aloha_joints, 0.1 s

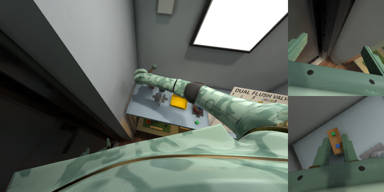R joints 51 12 -70 65 39 -108 -44, 574 -191 124, 48 -54 -69, -74 -67 0, 24. L joints -43 19 -23 113 -52 -48 -83, 211 242 23, 76 20 -61, 25 -97 0, 110. Torso joints 497. Base. Camera 93 -14 670, 53 -11 -84, -21 -98 0
[-0.752, 0.327, -0.408, 1.977, -0.900, -0.838, -1.451, 1.00, 0.890, 0.207, -1.230, 1.132, 0.682, -1.884, -0.769, 0.22, 0.497, 0.000, 0.000, 0.000]

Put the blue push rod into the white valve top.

[-0.751, 0.327, -0.408, 1.976, -0.898, -0.838, -1.452, 1.00, 0.871, 0.191, -1.360, 1.036, 0.531, -1.668, -0.798, 0.22, 0.497, 0.000, 0.000, 0.000]
